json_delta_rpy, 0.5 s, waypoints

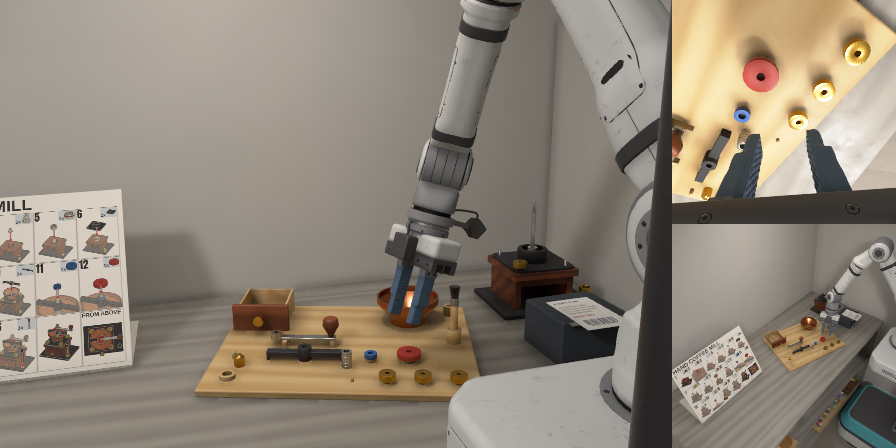R 469 137 108, -8 31 -95, -96 -29 -1, 37. Base. Camera -391 449 488, 94 -23 -26, -25 -97 -3

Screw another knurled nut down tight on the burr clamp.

{"arm": {"position": {"x": -28.0, "y": 36.4, "z": -36.5}, "rotation": {"roll": 3.2, "pitch": 1.4, "yaw": 12.5}}, "base": {"forward": -0.1, "left": 0.0, "turn_left": 0.0}}
